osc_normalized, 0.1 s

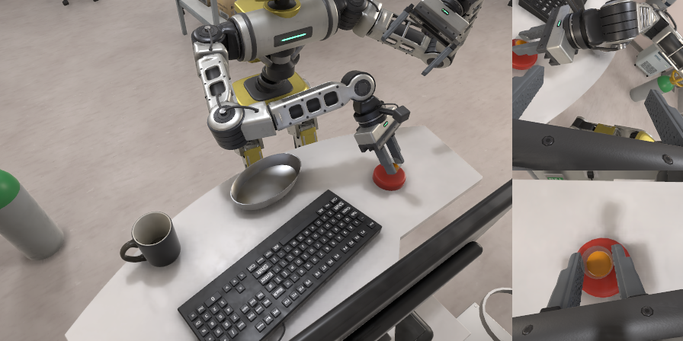R 530 48 1016, 55 27 -79, 44 -90 0, 31. L 383 142 1200, 16 -85 -51, -84 -38 38, 110. Camera 911 -448 1643, -61 24 -76, 41 91 -4

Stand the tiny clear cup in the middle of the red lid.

[0.000, 0.000, -0.025, 0.000, 0.000, 0.000, 0.46, 0.000, 0.000, 0.000, 0.000, 0.000, 0.000, -1.00]
